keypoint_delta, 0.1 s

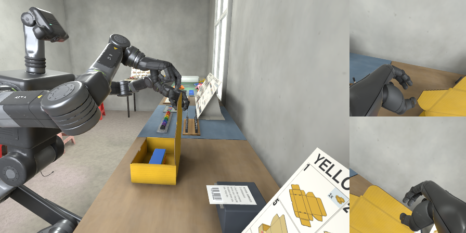R -14 110 723, 40 92 -2, 92 -40 -3, 23, tips 15 28 124, 23 66 126, 6 66 125, -10 40 66, -21 39 59. L 27 228 940, 19 65 -74, -97 0 -25, 26, tips 15 -26 125, 24 -67 125, 6 -67 125, -10 -40 67, -21 -39 59. Base. Camera 421, 0 28 96, 100 0 0

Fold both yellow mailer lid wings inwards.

R506499512502501496509495491t500500500i500500500m500500500r500500500l500500500 L498500499507500501498500500t500500500i500501500m500500500r500500500l500500500 B500500500
